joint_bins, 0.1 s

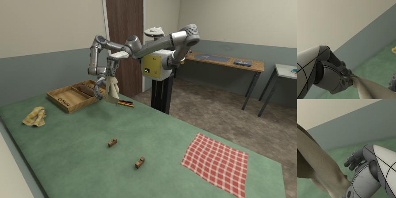R joints 106 45 -120 87 -63 -9 -112, 715 54 975, 2 83 -56, 100 1 5, 77, tips 11 5 134, 25 97 135, 7 98 135, -12 98 131. L joints 125 63 -113 114 58 -50 91, 723 141 1142, 34 -2 -94, -94 6 -34, 0, tips 18 -48 133, 28 -57 137, 6 -46 133, -11 -52 132. Torso joints 604. Base. Camera 1196 766 1410, -70 -52 -50, -61 79 3

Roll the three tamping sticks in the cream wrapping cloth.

128 128 128 128 128 128 128 188 128 128 128 128 128 128 128 128 128 128 128 128 128 128 128 128 128 128 128 0 128 128 128 128 128 128 128 128 128 128 128 128 128 128 128 128
